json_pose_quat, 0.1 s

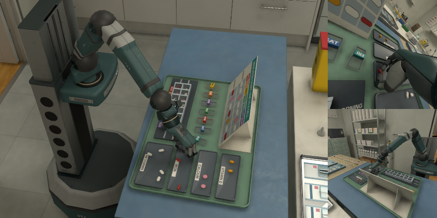R 578 -353 5, -1 -5 -100, 85 -53 2, 5, tips 17 29 106, 19 55 108, 6 44 74. Base. Camera 780 -1377 1275, -19 69 -70, 97 23 -3
{"arm": {"position": [0.578, -0.353, 0.005], "rotation": [0.019, 0.875, 0.483, -0.015], "gripper": 0.005, "thumb": [0.017, 0.029, 0.106], "index": [0.019, 0.055, 0.108], "middle": [0.006, 0.044, 0.074]}, "base": [0.000, 0.000, 0.000]}

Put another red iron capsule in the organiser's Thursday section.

{"arm": {"gripper": 0.004, "thumb": [0.018, 0.030, 0.105], "index": [0.019, 0.053, 0.108]}, "base": [0.000, 0.000, -0.001]}
